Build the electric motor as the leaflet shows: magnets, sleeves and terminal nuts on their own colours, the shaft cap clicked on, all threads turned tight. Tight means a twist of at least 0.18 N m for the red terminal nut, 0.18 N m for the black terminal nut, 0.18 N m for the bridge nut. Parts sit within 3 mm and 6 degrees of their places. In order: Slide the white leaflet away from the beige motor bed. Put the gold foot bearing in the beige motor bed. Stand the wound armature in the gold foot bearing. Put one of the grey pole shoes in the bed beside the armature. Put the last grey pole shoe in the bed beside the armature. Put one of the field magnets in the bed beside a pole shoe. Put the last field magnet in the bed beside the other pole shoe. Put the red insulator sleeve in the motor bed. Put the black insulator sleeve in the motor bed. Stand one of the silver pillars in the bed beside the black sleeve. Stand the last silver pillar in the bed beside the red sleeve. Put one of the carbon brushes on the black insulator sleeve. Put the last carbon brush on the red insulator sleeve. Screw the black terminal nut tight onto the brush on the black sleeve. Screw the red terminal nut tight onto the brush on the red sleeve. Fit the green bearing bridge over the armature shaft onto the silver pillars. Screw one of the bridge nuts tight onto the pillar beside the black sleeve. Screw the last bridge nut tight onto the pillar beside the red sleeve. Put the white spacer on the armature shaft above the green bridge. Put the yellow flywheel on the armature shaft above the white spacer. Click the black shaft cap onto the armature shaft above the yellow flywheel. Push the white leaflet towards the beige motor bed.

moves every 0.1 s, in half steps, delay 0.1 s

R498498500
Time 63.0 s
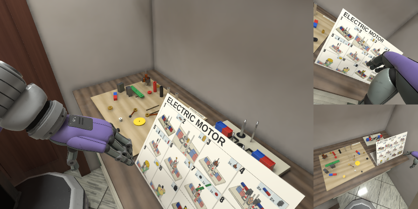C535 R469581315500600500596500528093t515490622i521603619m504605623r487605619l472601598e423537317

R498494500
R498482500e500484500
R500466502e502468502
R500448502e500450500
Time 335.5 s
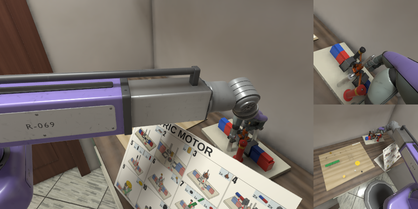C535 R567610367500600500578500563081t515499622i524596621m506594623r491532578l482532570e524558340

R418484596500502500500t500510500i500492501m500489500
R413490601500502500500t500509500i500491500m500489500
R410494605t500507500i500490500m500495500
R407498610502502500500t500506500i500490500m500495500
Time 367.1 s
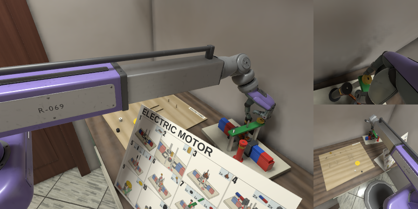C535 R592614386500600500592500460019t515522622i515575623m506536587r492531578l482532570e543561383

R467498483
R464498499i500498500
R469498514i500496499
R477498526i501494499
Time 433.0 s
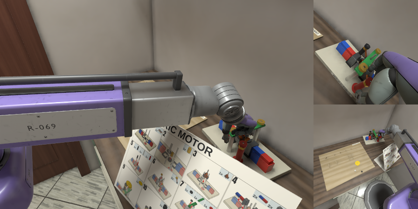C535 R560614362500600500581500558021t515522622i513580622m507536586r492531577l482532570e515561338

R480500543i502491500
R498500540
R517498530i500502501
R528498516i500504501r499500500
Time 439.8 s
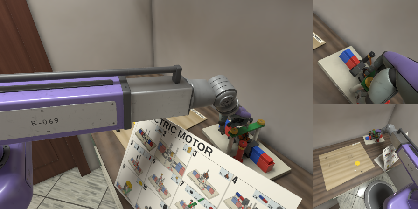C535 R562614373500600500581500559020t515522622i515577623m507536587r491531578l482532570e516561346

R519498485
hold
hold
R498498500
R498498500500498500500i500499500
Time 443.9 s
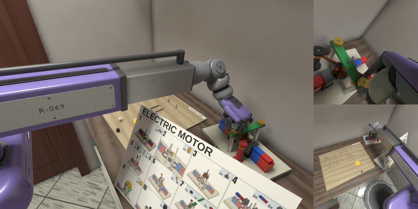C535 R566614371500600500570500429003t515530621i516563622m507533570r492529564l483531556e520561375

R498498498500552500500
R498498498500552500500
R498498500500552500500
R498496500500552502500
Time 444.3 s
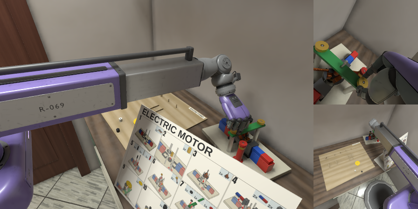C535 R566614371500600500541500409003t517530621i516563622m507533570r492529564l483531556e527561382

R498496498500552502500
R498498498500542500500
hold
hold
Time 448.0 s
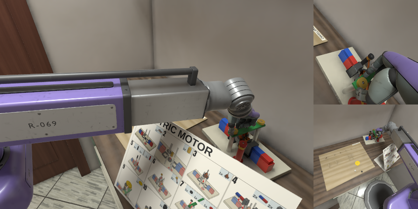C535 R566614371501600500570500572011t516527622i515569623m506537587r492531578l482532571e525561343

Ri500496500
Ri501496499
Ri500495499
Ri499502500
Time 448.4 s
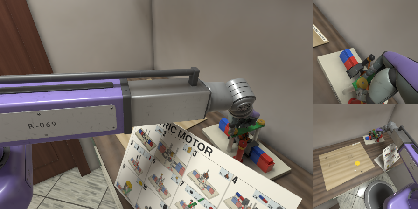C535 R566614371500600500569499572009t515526622i516564623m506537587r492531578l482532571e525561342

Rt501510498i501493499m500499498r500499498l501500499
Rt502520494i503482496m500498496r500499496l501499496
Rt503526490i504475492m500498496l502499496
R498498498500502500500m500498496r500499496l502499496
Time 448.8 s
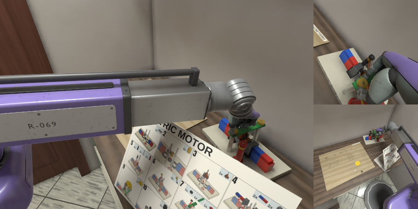C535 R566614371500600501569499572006t515529622i516563622m506536585r492531576l482532569e525561342

R498498498500518500500t504528489i505473490m501498496r500499496l502500496
R500498498500538500500m501499496r500499496l501499496
R498498498500550500500m500499496r500499496l501499496
R498498498500552500500m500499496r500499496l501499496
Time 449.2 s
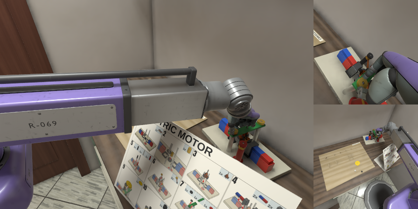C535 R566614371500600501577500564004t515529622i516562622m507533580r492530572l483531563e523561344

R498498498500552500500m500499496r500499496
R500498498498554500500m500499496r500499496l500500498
R498498498498554500500m500499496r500499496l500501498
R498498498500554500500
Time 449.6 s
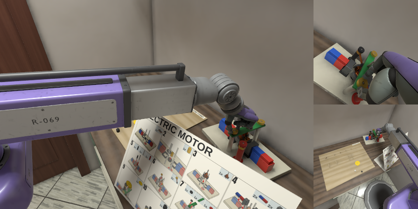C535 R566614371500600501594500534003t515529622i516562622m507532575r492528568l484530559e518561350

R498498498500552500500m500500497r500500497l500501499
R498498498500552500500
R498498498498554500500
R498498498500554500500
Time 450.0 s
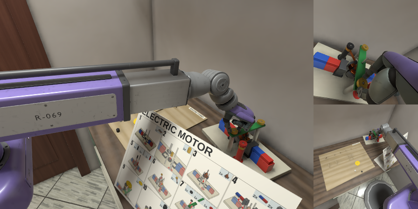C535 R566614371500600501600500500003t514529622i516562622m507532571r492528565l483531557e515561357

R498498498500554500500m500501499r499501498l501500500
R498498498500552500500
R498498498498552500500
R498498498498552500500
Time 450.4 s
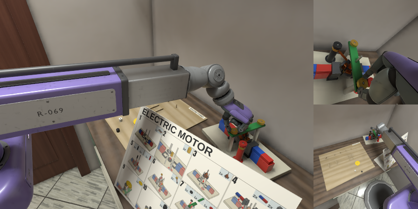C535 R566614371500600501594500466003t513529622i516562622m507533570r492529564l483531556e516561366

R498498498500554500500
R498498498500554500500t508528488
R496498497500554500500
R496498497500550502500
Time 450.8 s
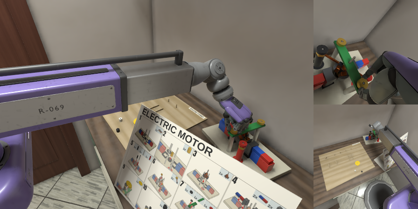C535 R566614371501600501577500436003t511530622i516562622m507533570r492529564l483531556e520561374

R496498497500540502500
R498498498500486500500t511528488i504474490
hold
hold
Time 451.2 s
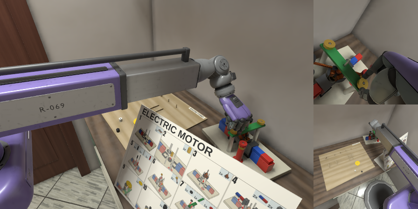C535 R566614371500600500562500422003t510530622i516562622m507533570r492529564l483531556e524561378

hold
hold
R498498500500524500500
R498498500500544500500
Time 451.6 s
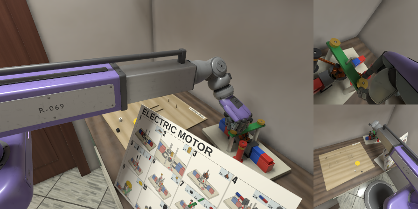C535 R566614371501600500569500428003t513529622i516562622m507533570r492529564l483531556e522561376

R498498500500540500500
hold
Rt513528488i504474491
hold
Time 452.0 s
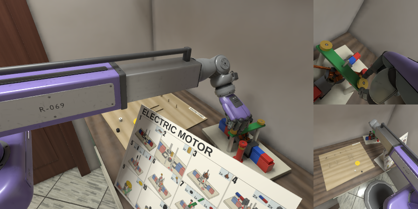C535 R566614371501600500553500415003t511530621i517562622m507533570r492529564l483531556e526561380

R498498498
Rt506515495i502486496r500500499
Rt499500500i501500500r501500500l501500500
Rt499500500i500501500r499500500l499500500
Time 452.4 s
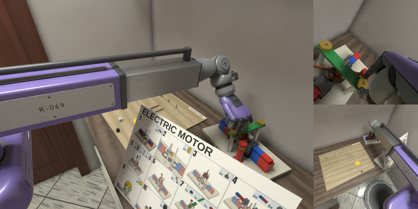C535 R566614371501600500553500415003t512529622i516563622m507533570r492529564l483531556e526561380

Rt500499500r499500500l499500500
Ri499500500l500500501
Rt501499500i500501500l501500500
Rt501495499i500504500m500500501l501500501
Rt503492500i500509500m500502505r500501505l500500506
Rt503495500i499507500m500501510r500501506l500500509
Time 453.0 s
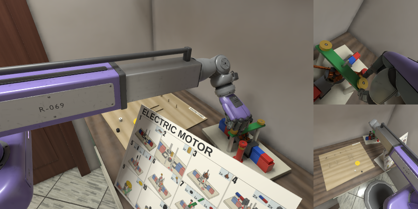C535 R566614371501600500552500415009t511526622i516567623m507533570r492529564l482531556e526561380

Rt503499501m499502512l500501510
Ri499500500r500500506l500501505
R498496498t501501500i500499500m500501503r500500505l500502504
R498484498m500501503r500501503l501501502
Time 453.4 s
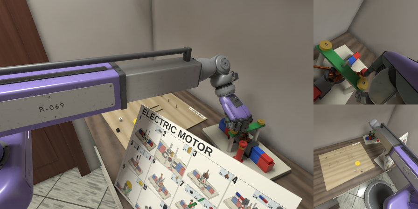C535 R566614371501600500552500415017t514522622i515573623m506535583r492530572l482531566e526561380

R498474498m500501503r500501502l500501502
R498476500r500501502l500500502
Rm500501502
Rl500500503
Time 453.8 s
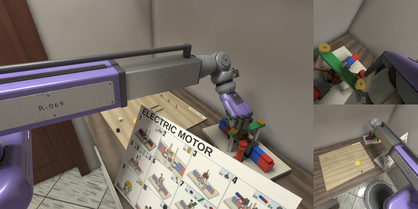C535 R566610371501600500552500415017t515522622i515572623m506536586r492530576l482532568e526558380

R500498498
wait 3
Rt500497501i501505500m500502503
Rt500487502i502515500m498513520
Rt500476502i505524498m497534533
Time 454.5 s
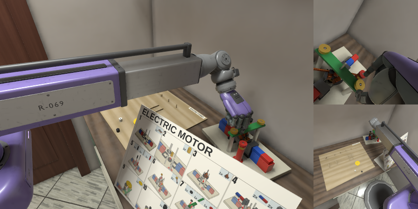C535 R566610371501600500552500415018t515522622i515573623m506537587r492531578l481532571e526558380

Rt500474499i505525496m499553530
Rt500480498i506517496m500549516
Ri504508498m503535504
Rm502518499
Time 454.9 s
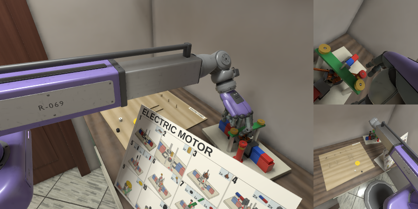C535 R566610371501600500552500415085t515494623i521601620m504587623r492531578l481532571e526558380

hold
R494496499t500501500i501499501m500499500
R476488508500496500500t501505500i500495501m500494500
R451480519500494500500t501509500i500492502m500490500
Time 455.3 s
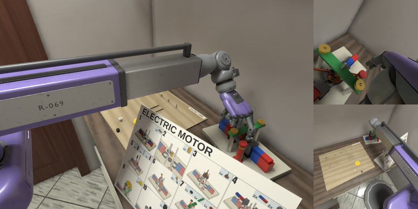C535 R566610371501600500552500415093t514490622i524603619m506604623r492531578l481532571e526558380

R426480533500492500500t500510500i500491503m500489500
R408484541500490500500t500511500i500493502m500489500
R395488549500488500500t500511500i500493502m500489500
R389490550500488500500t500511500i500492501m500489500
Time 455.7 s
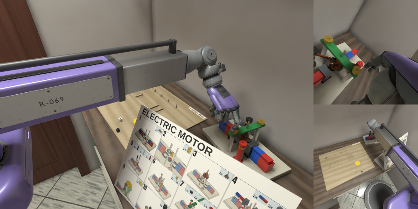C535 R554607377501600500557500418076t515502622i524593622m506591623r492531578l481532571e513556384

R384494551500488500500t500509500i500490501m500489500
R380494552502488502500t500507500i500489500m500489500
R377496556502488502500t500505500i500490500m500489500
R373496557502486502500t500505500i500492500m500495500
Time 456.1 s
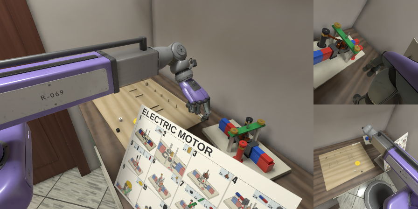C535 R532606387502600500563499423051t515514622i524582623m506577623r492531578l481532571e492555389

R370498560500486502500t500506500i500494500m500496500
R368500560500486502500t500507500i500494500
R366502562500486502500t500507500i500495500
R369506558502486502500t500504499i500493499m500496499l501500499
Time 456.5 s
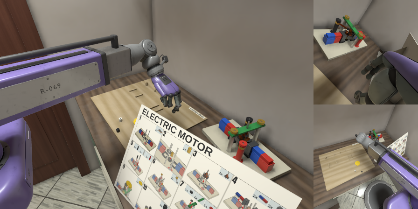C535 R508606398502600500570499429036t515521622i524572623m506570623r492531578l481532571e469554396

R371510559502486502500t499500500i500498500m500499500l501500500
R375516557502486502500t500501500
R377524556501486504500t500502500i500502500
R382532553501488504500
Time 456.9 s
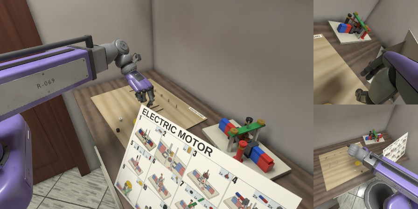C535 R483607410502600500576499435029t515524622i524568623m506568623r492531578l482532570e446556402

R391542550500488502500
R399554548500490502500
R415570541502490502500
R433582530
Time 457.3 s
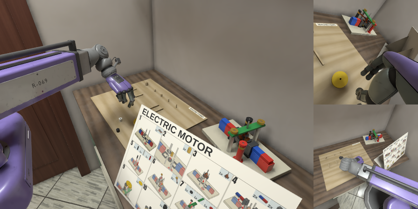C535 R462615419502600500581499442028t515526622i524569623m506569623r492531578l482532570e428562409

R460578519502496502500
R480564508500498502500
R493538503
hold
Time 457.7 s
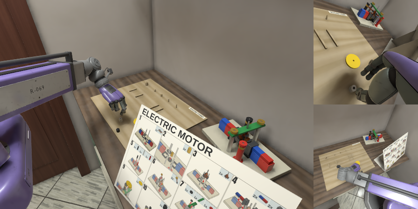C535 R452630424501600500583499444028t515526622i524569623m506569623r492531578l482532570e421574412

hold
hold
hold
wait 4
R502518498
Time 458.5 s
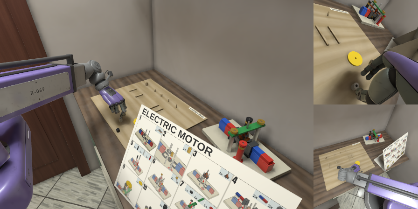C535 R452632424500600500583500445028t515526622i524569623m506569623r492531578l482532570e421575413

R502536498500498502500t500502500m500498500
R500546498t500505500i500496500m500495500
R500540498m500495500
R500524498t500504500i500496500m500495500
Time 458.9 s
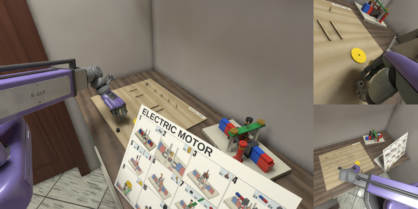C535 R452639424500600500584500445022t515529622i524567623m506565623r492531578l482532570e421580413

R500508498t499504500i500496500m500495500
Rt499504500i500496500m500495500
Rt500504500i500496500m500495500
Rt500504500i500496499m500495500
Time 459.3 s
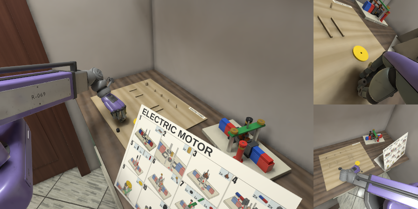C535 R452641424500600500584500445012t515534622i524562623m506559623r492531578l482532570e421583413

Rt500504500i500495499m500495500
Rt500499500i500499500m500500499
Rt501506497m500497498
R500500498t501512495i499498499m500494497r500499496l501500497
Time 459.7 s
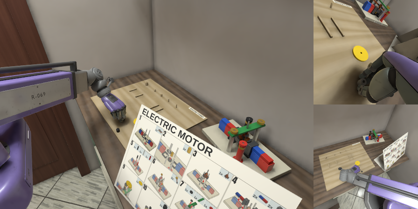C535 R452641424500600500584500445010t515534623i524560622m506557623r492531578l482532570e421583413

Rt502516494i499494499m500492497l502499496
Rt501514495r500499496
Rt501513495i499493498m499492496r500499496l502499496
Rr500499496l501499496
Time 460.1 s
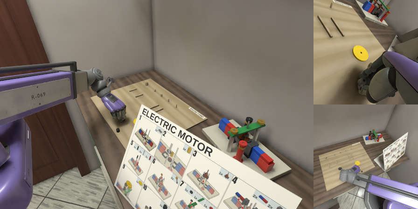C535 R452641424500600500584500445006t516537621i524560622m506556623r492530574l483531566e421583413

R500486498r500499496l501499496
R502460498r500499496l501500496
R505436497m500493497r500499496l501500497
R511420494r500499496l501500498
